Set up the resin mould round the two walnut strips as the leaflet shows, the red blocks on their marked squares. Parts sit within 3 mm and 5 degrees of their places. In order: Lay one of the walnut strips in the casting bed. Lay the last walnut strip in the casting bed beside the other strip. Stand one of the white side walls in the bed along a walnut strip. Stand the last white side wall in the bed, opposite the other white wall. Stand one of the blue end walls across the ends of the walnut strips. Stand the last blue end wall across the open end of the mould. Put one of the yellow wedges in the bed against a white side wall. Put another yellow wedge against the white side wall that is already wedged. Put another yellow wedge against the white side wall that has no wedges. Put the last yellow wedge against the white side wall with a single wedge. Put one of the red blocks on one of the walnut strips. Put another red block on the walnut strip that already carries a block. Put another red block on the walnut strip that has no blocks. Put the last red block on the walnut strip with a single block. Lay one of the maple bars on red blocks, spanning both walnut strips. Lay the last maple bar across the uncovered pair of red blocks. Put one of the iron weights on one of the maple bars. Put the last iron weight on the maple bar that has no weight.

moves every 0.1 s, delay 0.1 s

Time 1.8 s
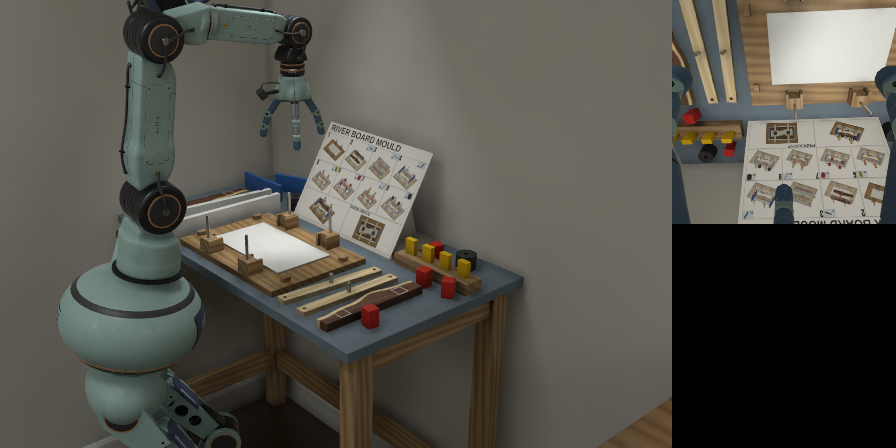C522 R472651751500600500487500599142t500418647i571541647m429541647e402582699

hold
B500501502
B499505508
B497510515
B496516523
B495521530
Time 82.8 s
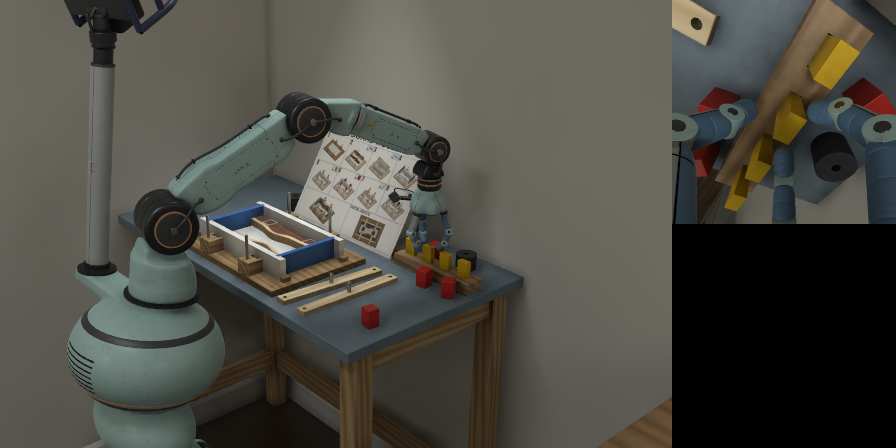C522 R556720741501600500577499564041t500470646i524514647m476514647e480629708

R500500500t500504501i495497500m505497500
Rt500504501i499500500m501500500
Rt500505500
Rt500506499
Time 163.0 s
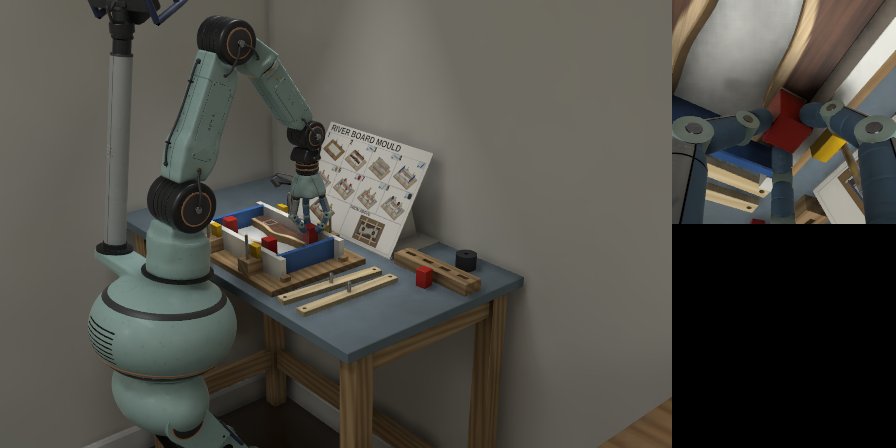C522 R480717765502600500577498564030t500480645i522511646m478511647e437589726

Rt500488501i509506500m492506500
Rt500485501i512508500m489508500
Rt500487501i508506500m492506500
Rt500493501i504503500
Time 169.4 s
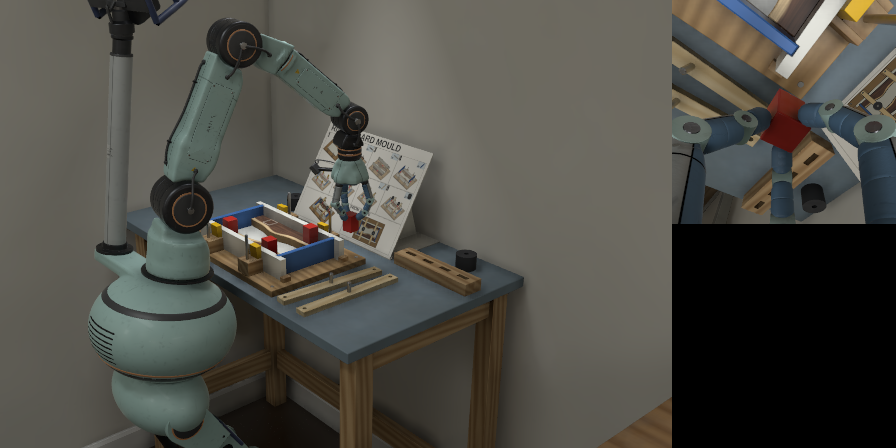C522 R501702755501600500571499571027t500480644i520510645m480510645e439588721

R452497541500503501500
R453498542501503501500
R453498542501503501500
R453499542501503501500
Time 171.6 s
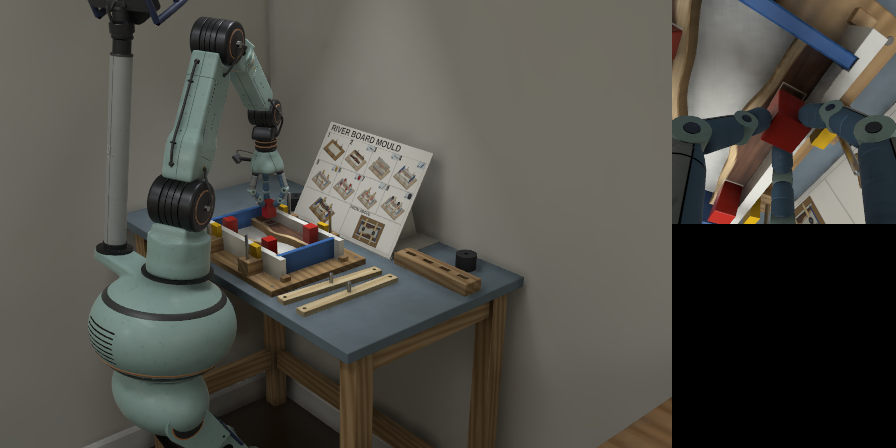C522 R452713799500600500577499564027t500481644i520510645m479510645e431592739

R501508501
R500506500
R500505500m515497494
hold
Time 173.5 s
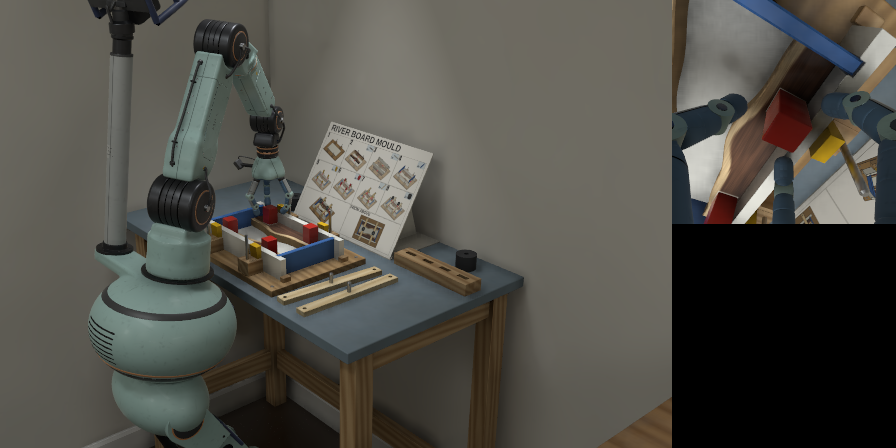C522 R452717800500600500577500564066t500459647i536520647m464521646e432593741

R501482498
R505475491
R510473482500499500500
R518480469499494500500
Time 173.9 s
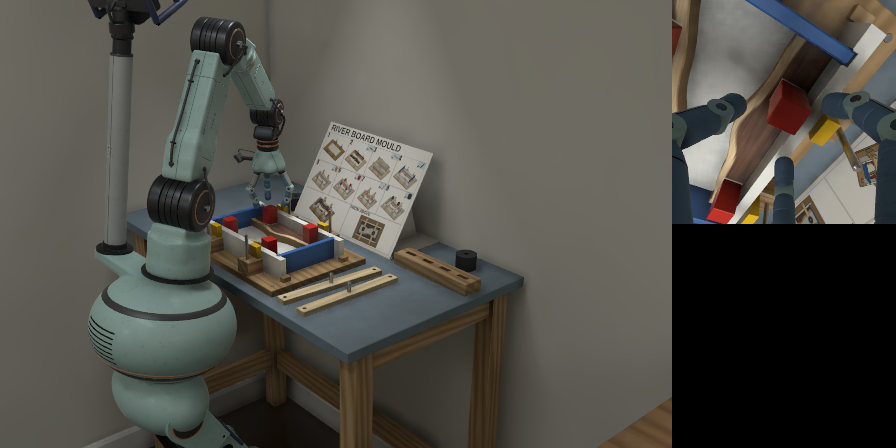C522 R453708797500600501577500564066t500459647i536520647m464521646e430590733

R525490458499487500500
R529499451500479500500
R531506447500471500500
R532510445499467499500
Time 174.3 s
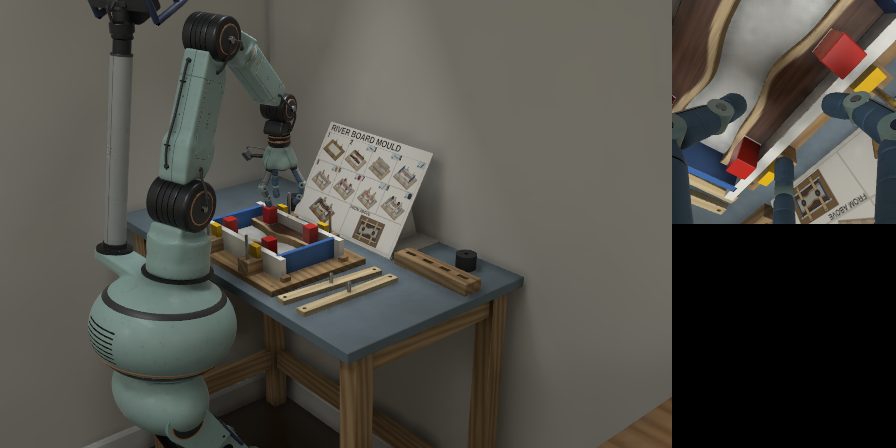C522 R464705779499600501560500580066t500459647i536521647m464521646e429586722

R533512445499466499500
R533513445499465499500
R532513444499465499500
R532512445499466499500
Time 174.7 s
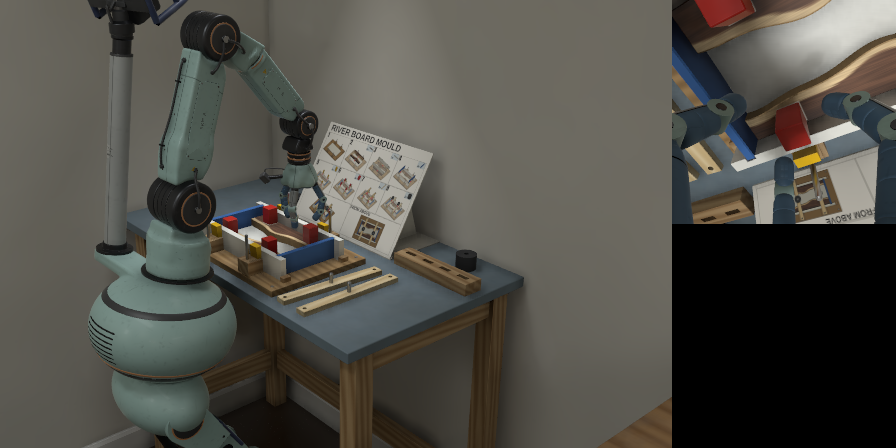C522 R478710755499600501513500599066t500459647i536521647m464521646e430585717

R532512445499466499500
R533513445499465499500
R532514445499466499500
R531516446499471499500
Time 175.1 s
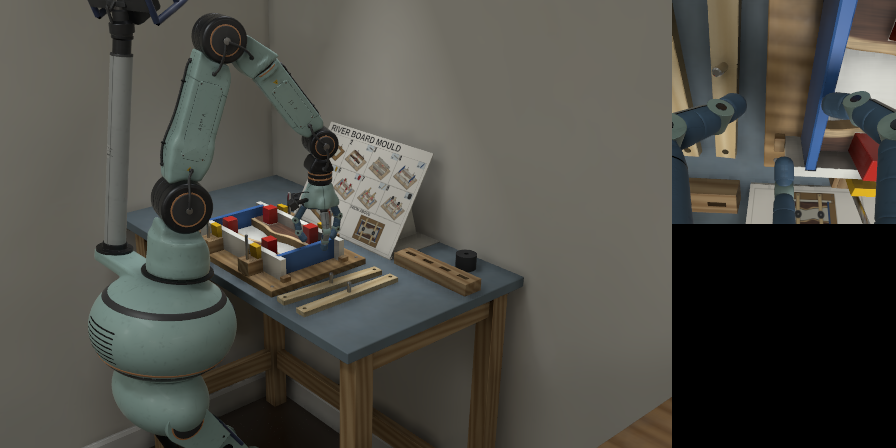C522 R491715732499600501462499593066t500459647i536521647m464521646e438587715

R530518449499478499500
R525520459499486499500
R518520470499493499500
R510517483
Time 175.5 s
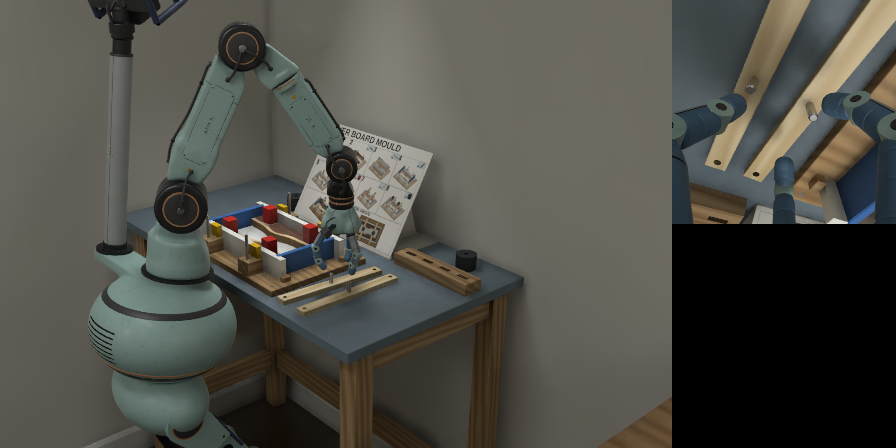C522 R502723712500600501438499578066t500459647i536521647m464521646e451592712

R504513493
R501508499
R500504500
hold
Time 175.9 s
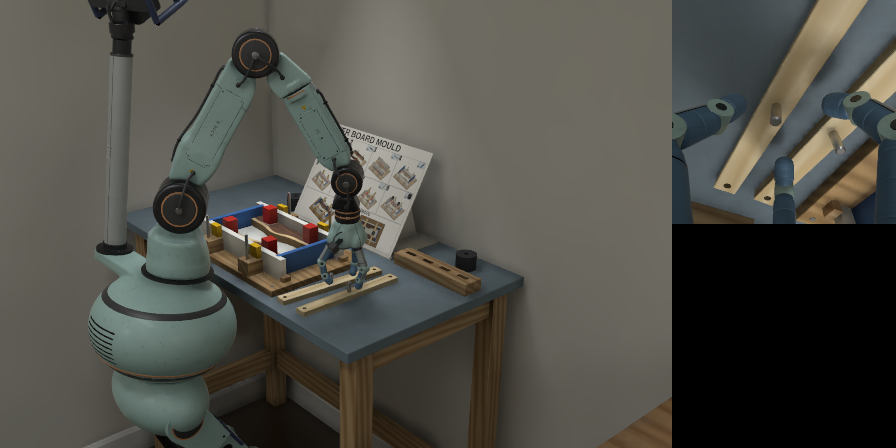C522 R504727709500600500437500578066t500459647i536521647m464521646e455594712

hold
R500504500
R500509500
R500513500
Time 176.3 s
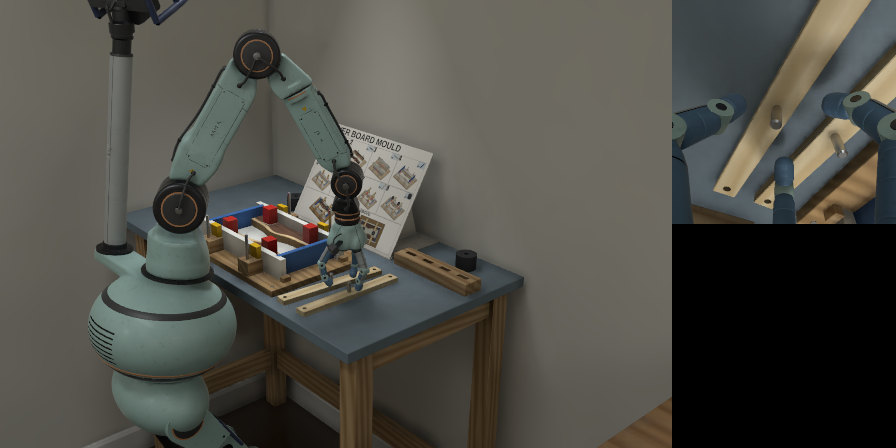C522 R504729709500600500437500578066t500459647i536521647m464521646e456594712

R500514500
R499512500
R499509500
R500505500
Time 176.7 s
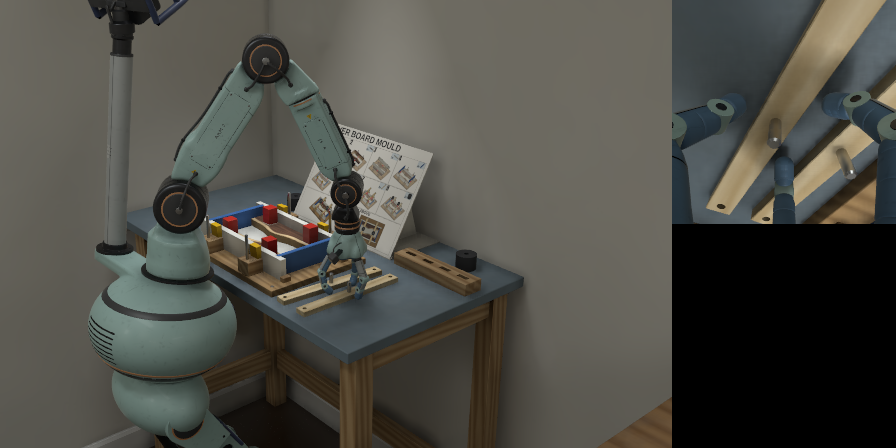C522 R504735709500600500437500578066t500459647i536521647m464521646e460597712

hold
hold
hold
Rt500512500i490494500m510494500
hold
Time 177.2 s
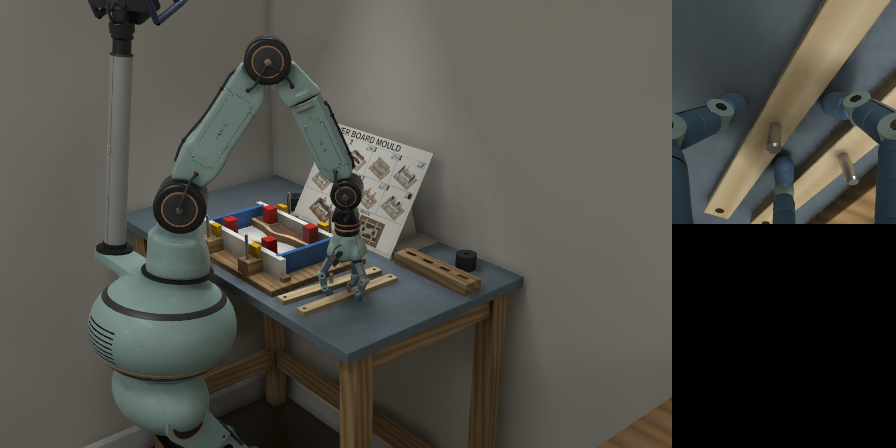C522 R504735709500600500437500578062t500462647i534520647m466520646e461597712

Rt500512500i489494500m510494500
Rt500505500i492496500m507496500
Rt500505498i494497498m505497498
Rt500511496i488493495m512493495
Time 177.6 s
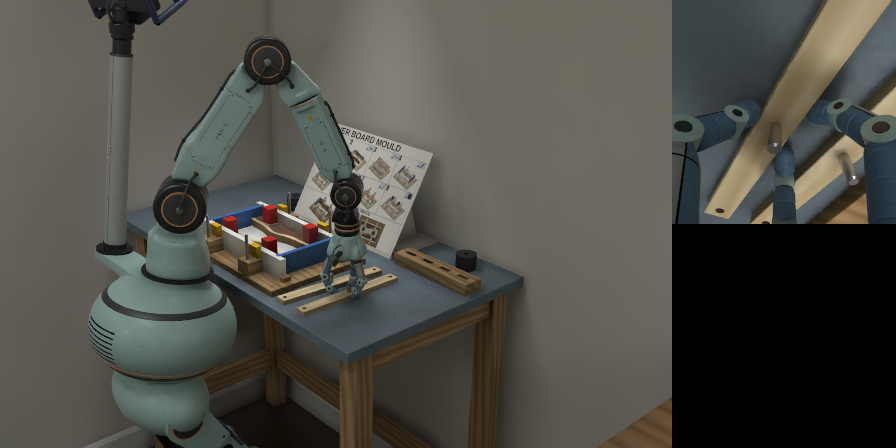C522 R504735709500600500437500578040t500471647i523514647m476515646e461597712

Rt500517492i483488490m518488490
Rt500517493m515488492
Rt500519493i486488493m514489493
Rt500520492i491489495m509489495
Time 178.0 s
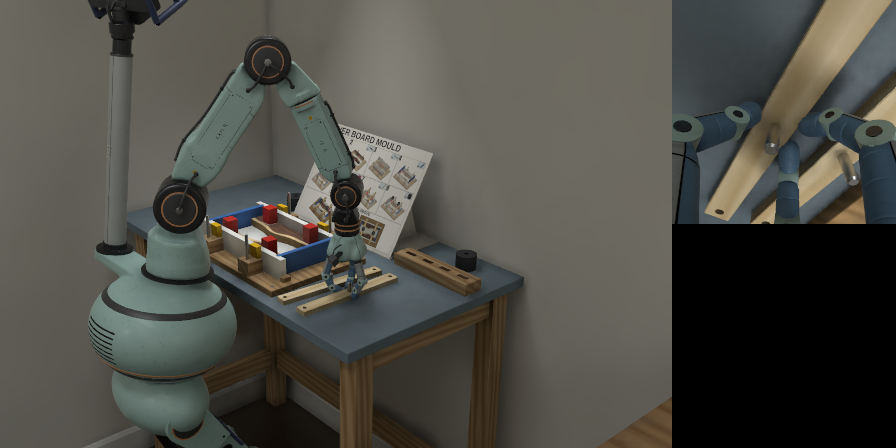C522 R504735709500600500437500578027t500472646i513513642m487513642e461597712

Rt500519493i491489495m509489495
hold
hold
R500493500
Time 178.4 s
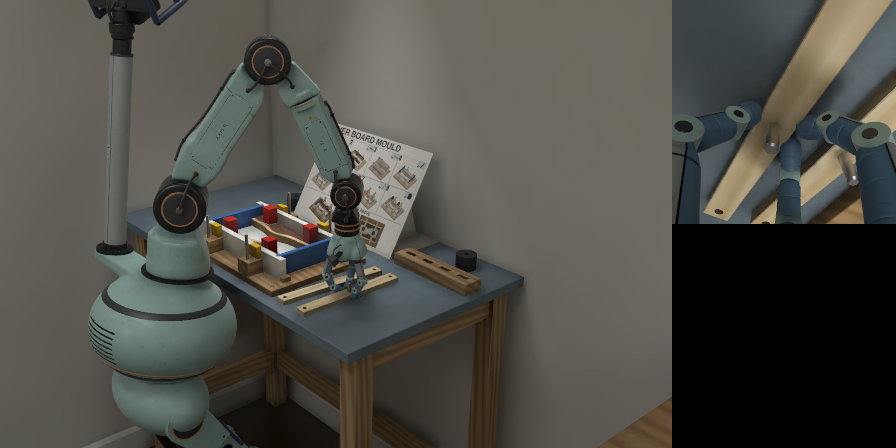C522 R504735709500600500437500578025t500472647i511513642m489513642e461597712

R499486502
R494478507
R488473514
R482471522
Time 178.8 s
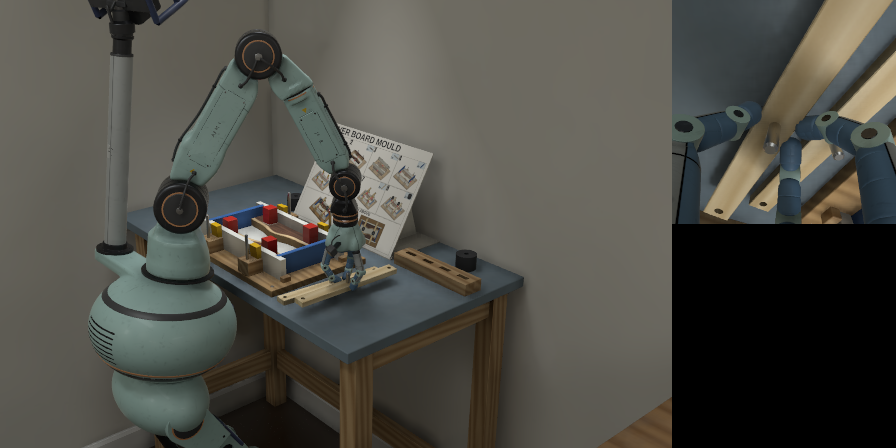C522 R501726712501600500437500578024t500472647i511513642m490513642e452592713

R477472529499499499500
R474474533498499499500
R473476535
R473478535499500499500
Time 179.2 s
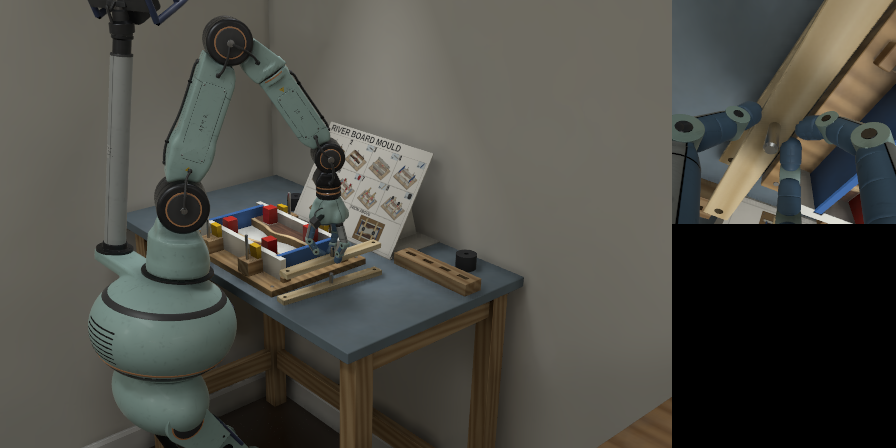C522 R491715726502600498437503577024t500472647i511513642m490513642e435586714

R472480536499500499500
R471481537499500499500
R471481537499500500500
R471482537499500500500
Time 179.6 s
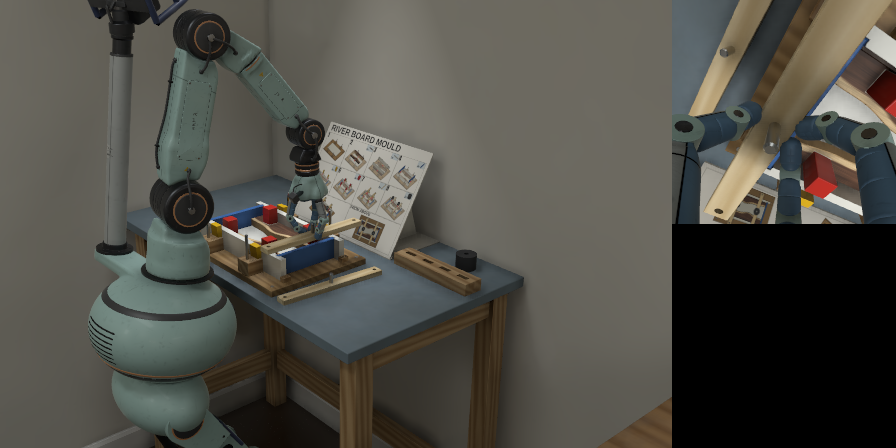C522 R479707741504600495437507577024t500472647i510513642m490513642e423583712

R472485536499500500500
R476490531
R481495525
R488502516
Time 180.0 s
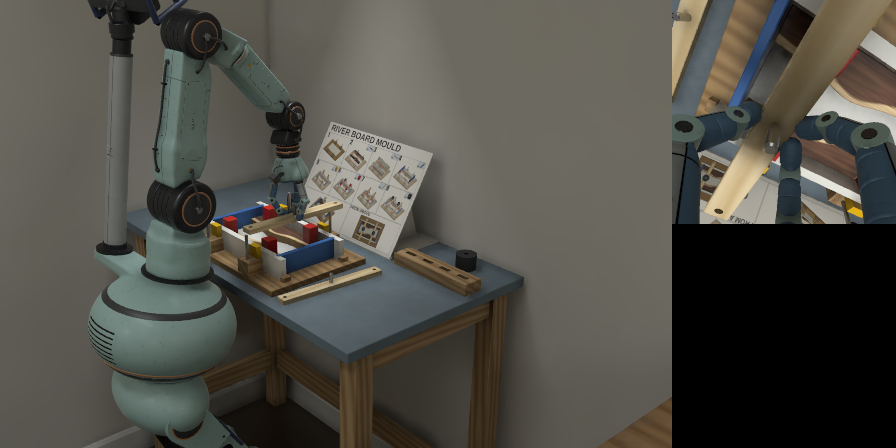C522 R468702754505600494437508577024t500472647i510513642m490513642e421583710

R495506508
R499505503
R500503500
hold
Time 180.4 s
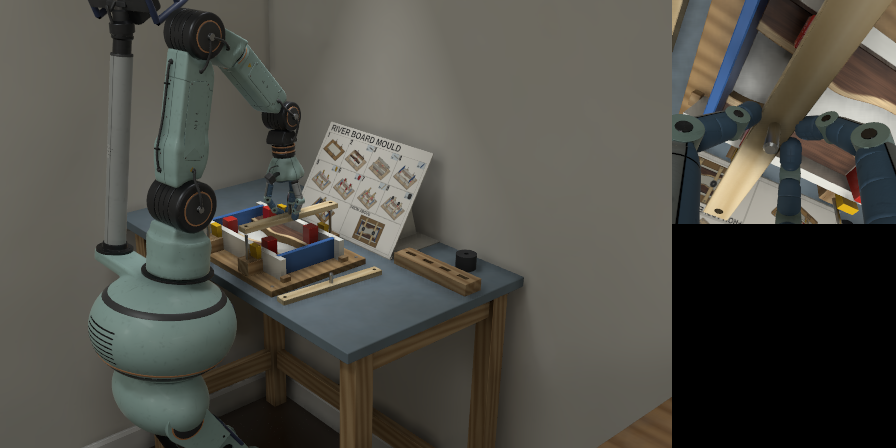C522 R467704756505600494437507577024t500472647i510513642m490513642e422583712

hold
hold
R500501501
R499502501500499499500
R499504500
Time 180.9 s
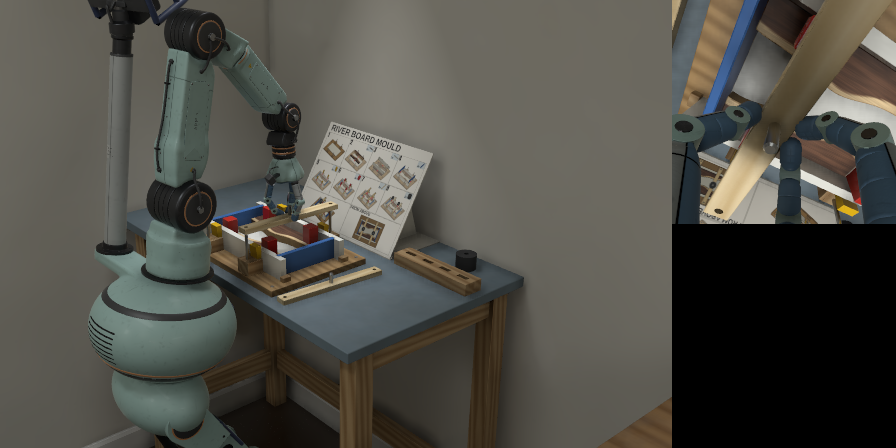C522 R467705756505600494436508577024t500472647i510513642m490513642e422583712

R499505500
R500506500
R500505500
R500505500
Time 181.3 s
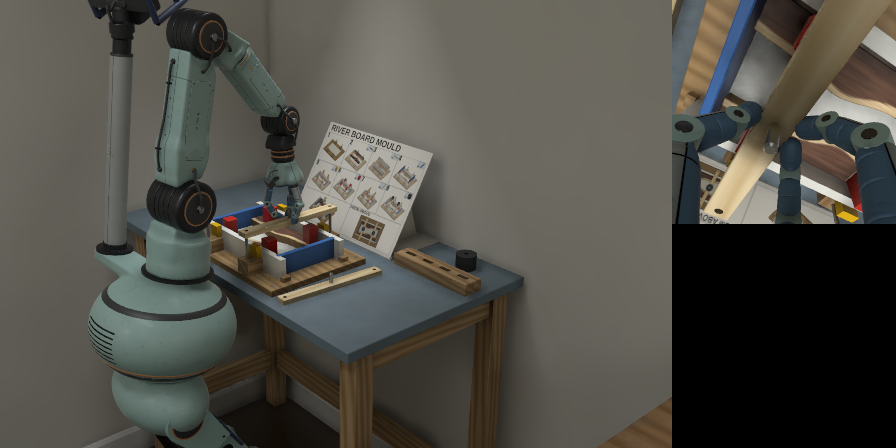C522 R467707756505600494436508576024t500472647i510513642m490513642e423583713

R500506500
R500506500
R500505500
R500505500
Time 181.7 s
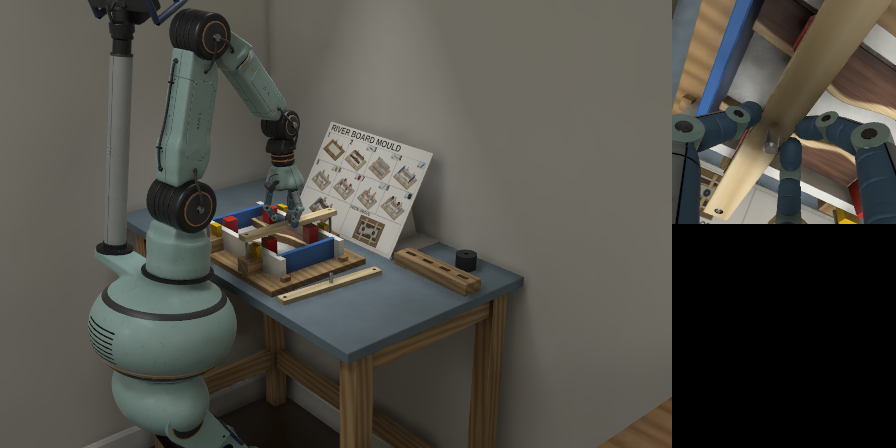C522 R467710756505600494436508576024t500472647i510513642m490513642e425584715

R500505500
R500506500
R500506500
R500504500
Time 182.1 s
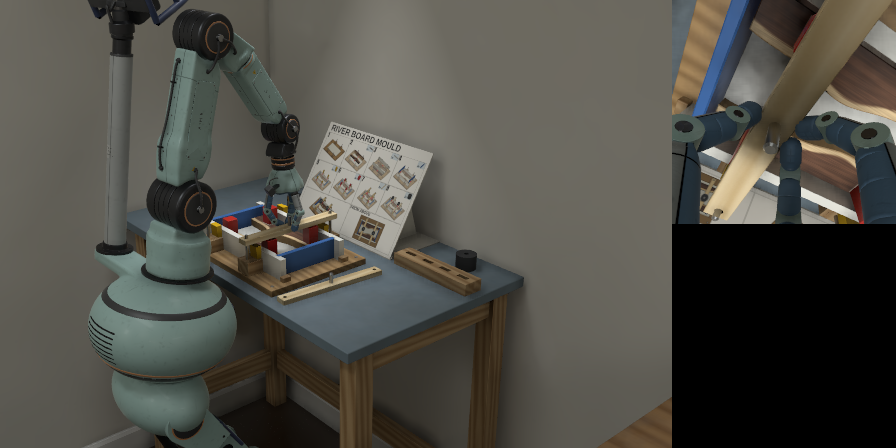C522 R467712756505600494436508576024t500472647i510513642m490513642e426584717

R500502500
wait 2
Rt500512496i496494497m504494497
Rt500502500i499499500m501499500
Rt500498500i502501500m498501500
R500498500t500496499i504502500m496502500
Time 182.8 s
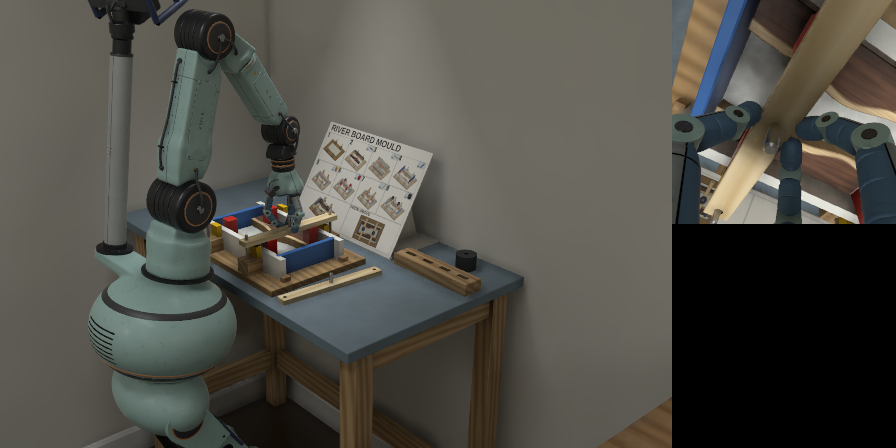C522 R467713756505600494436508576026t500471647i510513642m490513642e426585717

R500492500t500493499i511504501m489504501
R500485499t500484499i521508503m479508503
R501477498t500490500i519506503m480506503
R503472496t500496501i514504503m486504503
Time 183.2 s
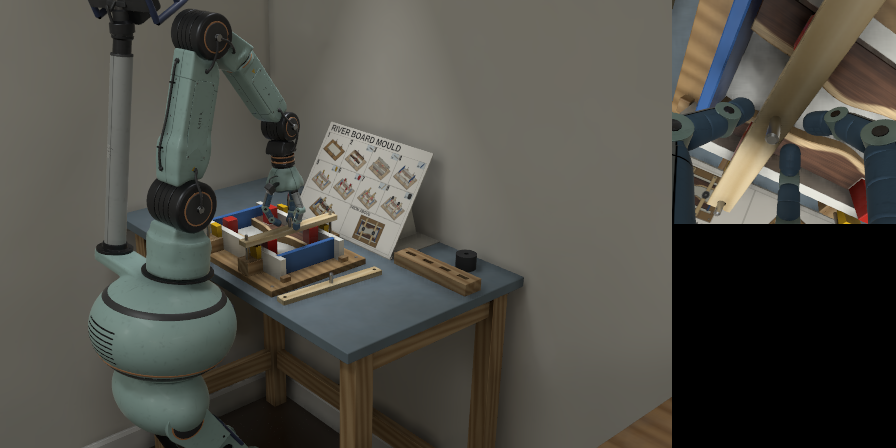C522 R467708756505600494436508576052t500459646i525519644m475519644e423583713

R507476491i507501502m493501502
R511486486500501500500t500501500i504500501
R516497481501501501500m498500500
R519508477501501501500
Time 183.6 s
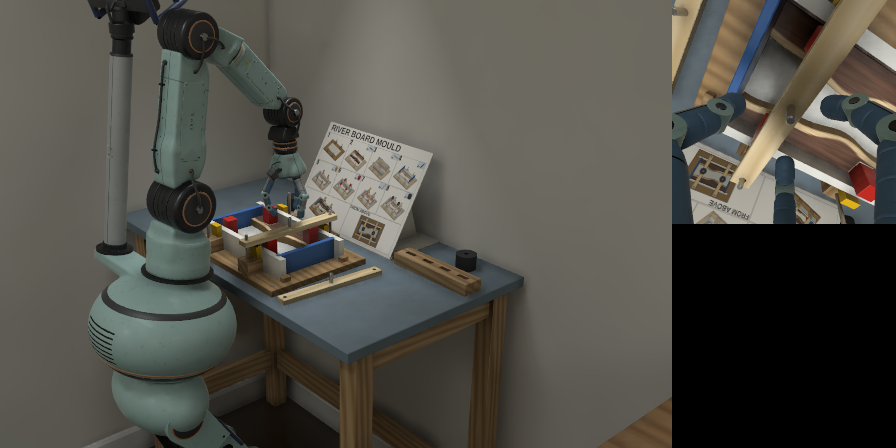C522 R470700751505600495437507577066t500458647i535521647m465521647e419582708

R522518473501502501500
R524525470501503501500
R524530469501503501500
R524532469502503501500
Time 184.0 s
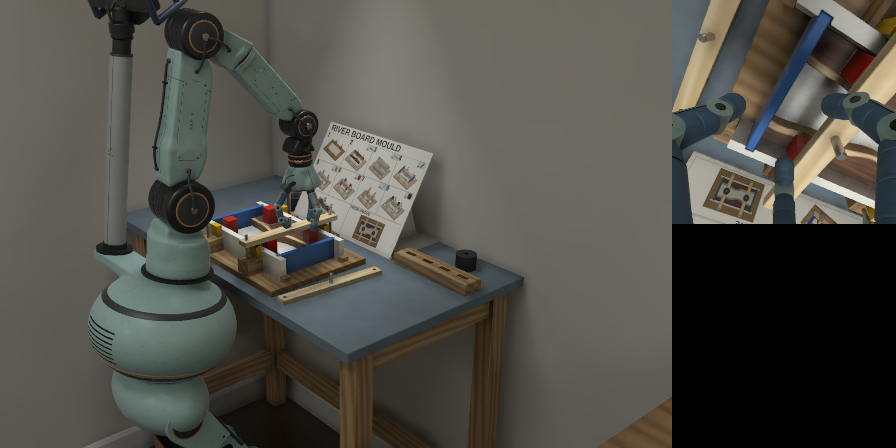C522 R480708740502600497439504579067t500458647i535521647m464521646e426584713

R524532470502503501500
R523531471501502501500
R519528476500502500500
R515522481500501500500
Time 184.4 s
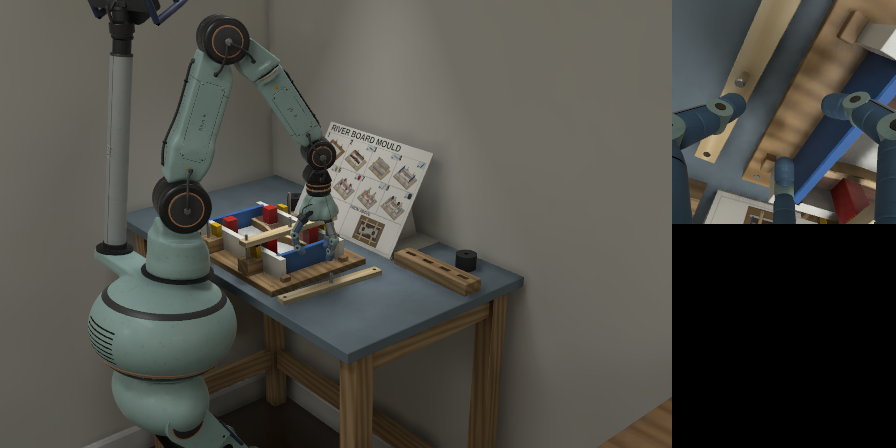C522 R489721727500600500442500581067t500458647i535521647m464521646e442589716

R510515487
R506509492
R502505497
R500503499
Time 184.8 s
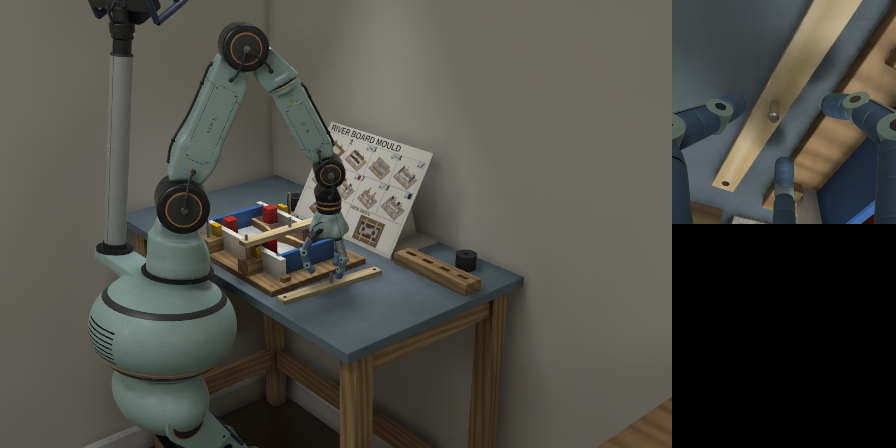C522 R493727722500600500442500582067t500458647i535521647m464521646e448591716

hold
hold
hold
R500504500
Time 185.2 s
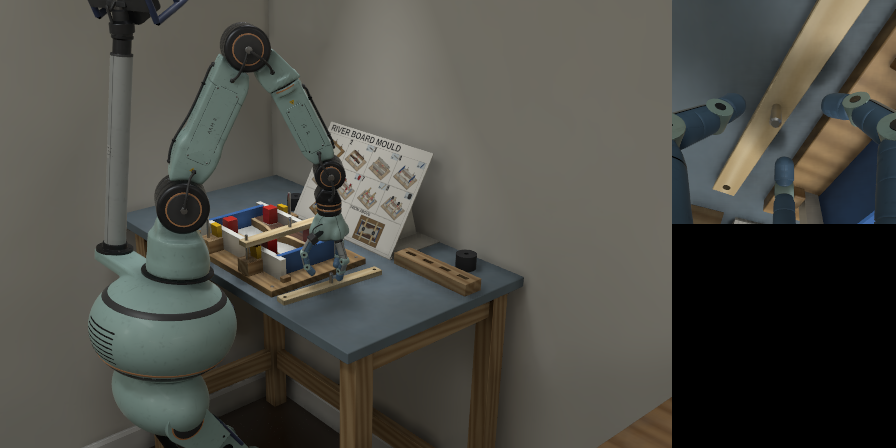C522 R493728722500600500442500582067t500458647i535521647m464521646e448591716

R500509500
R500513500
R500514500
R500512500
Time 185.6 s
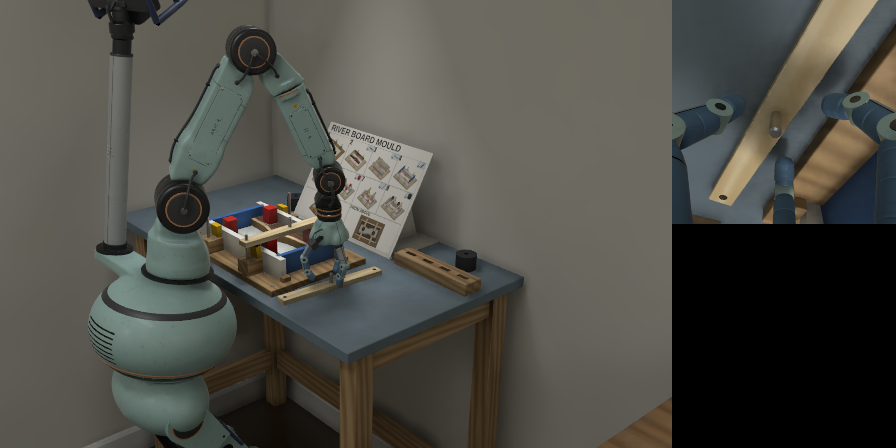C522 R493732722500600500442500582067t500458647i535521647m464521646e453593718

R500509500
R500505500
hold
hold
